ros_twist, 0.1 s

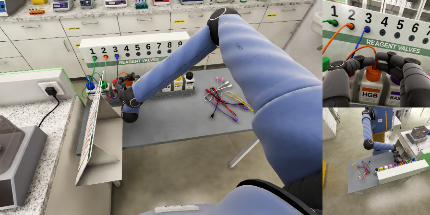R 837 -14 961, 99 -9 5, -10 -99 12, 2, tips 0 -15 159, 15 7 159, -15 12 161. Base. Camera 128 -22 1509, 62 -16 -77, -25 -97 0

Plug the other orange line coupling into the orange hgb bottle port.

twist: {linear: {x: 0.001, y: -0.001, z: 0.005}, angular: {x: 0.00, y: 0.00, z: 0.00}}
gripper: {position: 0.000}
thumb: {thumb_x: 0.000, thumb_y: 0.000, thumb_z: 0.000}
index: {index_x: 0.000, index_y: 0.000, index_z: 0.000}
middle: {middle_x: 0.000, middle_y: 0.000, middle_z: 0.000}
cmd_vel: {linear: {x: 0.000, y: 0.000}, angular: {z: 0.00}}
